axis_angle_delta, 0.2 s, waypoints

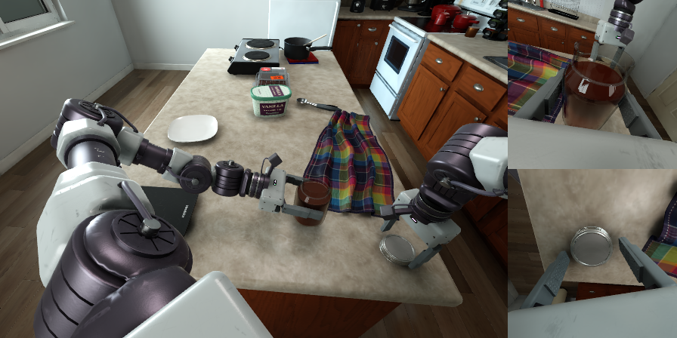R 560 61 942, -1 0 -100, 43 90 0, 88. L 467 248 1009, 64 -75 -17, -76 -65 0, 82. Camera 111 68 1454, 47 56 -68, 76 -65 0

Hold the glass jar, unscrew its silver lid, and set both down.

right position: 0.0 -0.1 4.8; rotation: -0.57 -0.49 -0.66 0.1
left position: 1.6 5.3 0.2; rotation: 0.01 -0.05 1.00 8.8; gripper: 7.2
